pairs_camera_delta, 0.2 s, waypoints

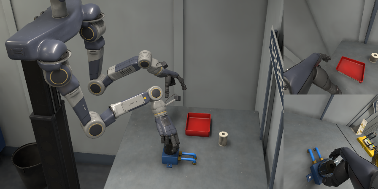R 129 222 1688, 6 85 53, 42 46 -79, 66, tips 14 6 124, 24 87 125, 6 87 125, -10 40 66, -22 39 60. L 169 -15 1888, 28 93 24, -77 36 -52, 96, tips 15 12 123, 24 -105 124, 6 -106 125, -10 -40 66, -22 -39 60. Base. Camera 2014, -5 -85 -52

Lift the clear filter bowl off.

R: position x=+0 y=-1 z=+2 rotation rx=+1.0 ry=+23.2 rz=+14.8 grip=-1 thumb thumb_x=+0 thumb_y=-1 thumb_z=+0 index index_x=+0 index_y=+0 index_z=+0 middle middle_x=+0 middle_y=+0 middle_z=+0 ring ring_x=+0 ring_y=+0 ring_z=+0 little little_x=+0 little_y=+0 little_z=+0 | L: position x=+0 y=+0 z=+0 thumb thumb_x=+0 thumb_y=+0 thumb_z=+0 index index_x=-1 index_y=+0 index_z=+0 ring ring_x=+0 ring_y=+0 ring_z=+0 little little_x=+0 little_y=+0 little_z=+0 | base forward=+0 left=+0 turn_left=+0.0
